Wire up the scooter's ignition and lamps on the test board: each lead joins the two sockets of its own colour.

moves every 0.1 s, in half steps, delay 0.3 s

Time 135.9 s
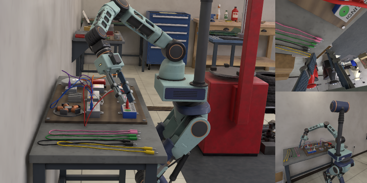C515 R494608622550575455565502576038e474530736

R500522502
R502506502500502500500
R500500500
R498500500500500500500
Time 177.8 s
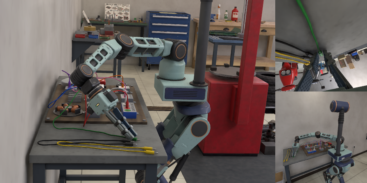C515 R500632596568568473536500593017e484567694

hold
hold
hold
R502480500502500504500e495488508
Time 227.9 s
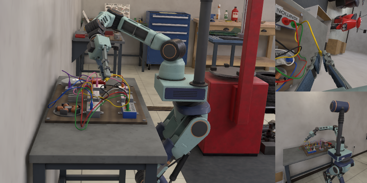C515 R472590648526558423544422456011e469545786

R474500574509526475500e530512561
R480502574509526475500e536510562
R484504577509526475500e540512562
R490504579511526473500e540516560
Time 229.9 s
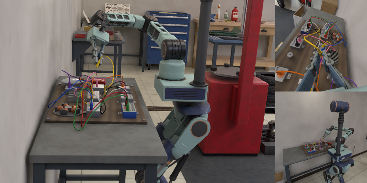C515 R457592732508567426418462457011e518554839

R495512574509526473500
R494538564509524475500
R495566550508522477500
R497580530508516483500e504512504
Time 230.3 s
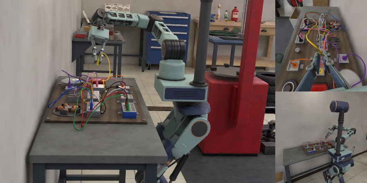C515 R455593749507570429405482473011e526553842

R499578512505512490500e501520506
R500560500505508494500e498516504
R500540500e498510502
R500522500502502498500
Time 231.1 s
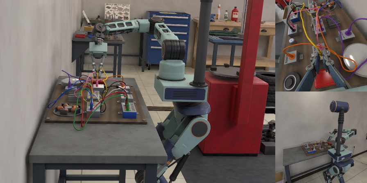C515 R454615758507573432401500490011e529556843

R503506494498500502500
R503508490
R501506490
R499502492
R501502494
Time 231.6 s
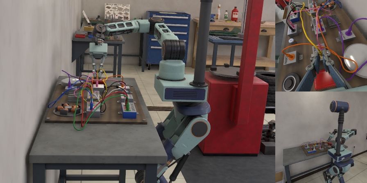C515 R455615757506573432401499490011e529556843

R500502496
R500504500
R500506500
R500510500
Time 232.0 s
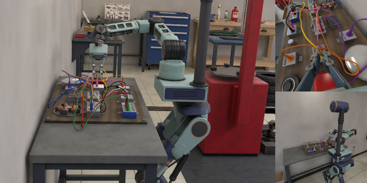C515 R455616755506573432401499490011e528556843

R500512500
R500516500
R500516500
R500516500
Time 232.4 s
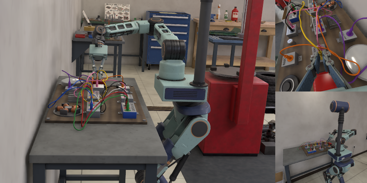C515 R455617755506572431401499490011e528557843

R500518500
R500520500
R500520500
R500518500
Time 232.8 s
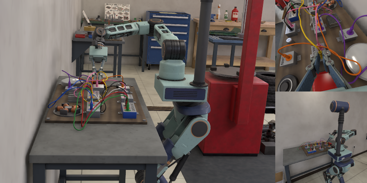C515 R455619755506572431401499490011e528558843

R500518500
hold
hold
R500510498
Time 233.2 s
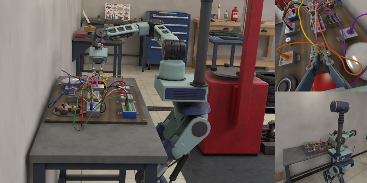C515 R455620755506571430401499490011e528559844

R500502498506498499510
R500502496504498498507
R500500498502500500500
hold
R500496504
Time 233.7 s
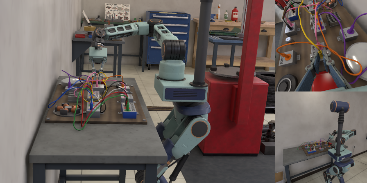C515 R455620755507572431401499489017e527559843

R499480514
R497458528
R496436538e518480500
R496420544e518476498
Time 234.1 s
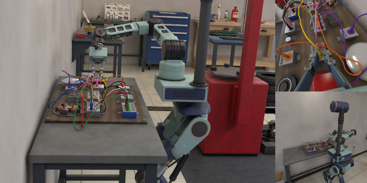C515 R455620755507573432401499489018e527558843

R497410548e517470496
R497404548e513468493
R496412544e504486496
R496424542e498502500
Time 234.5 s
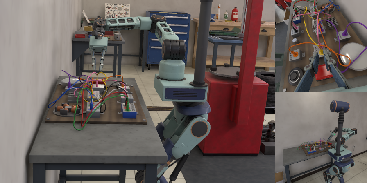C515 R454605764506573432401499490018e531553843

R497442534e496502500
R498462522e496496498
R499480510
R500494504
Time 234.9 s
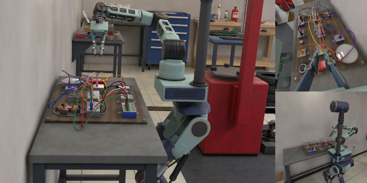C515 R453586774506573432401499490018e533550842

hold
hold
hold
hold
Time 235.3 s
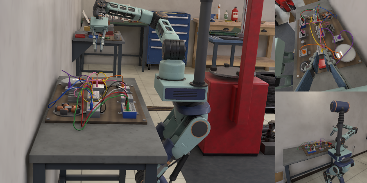C515 R453583776507573432401499490018e532549842

hold
hold
hold
hold
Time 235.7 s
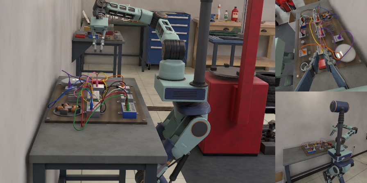C515 R453583776507573432401499489018e532549842

hold
hold
hold
hold
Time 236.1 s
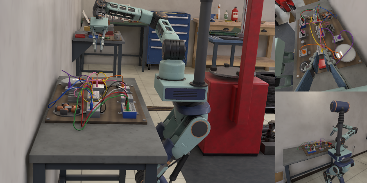C515 R453583776507573432401499489018e532549842

done
